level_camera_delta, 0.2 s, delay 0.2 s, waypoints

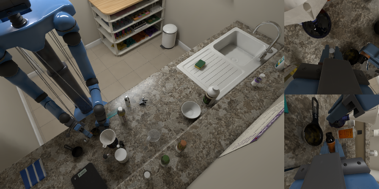R -433 1147 345, 78 44 -45, 31 -89 -33, 23. L -328 1157 370, 1 92 -39, -100 -1 -4, 20. Base. Camera 1215, -4 86 52, 100 4 0

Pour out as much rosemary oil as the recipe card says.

R500501500499499501494 L500500500500500500494
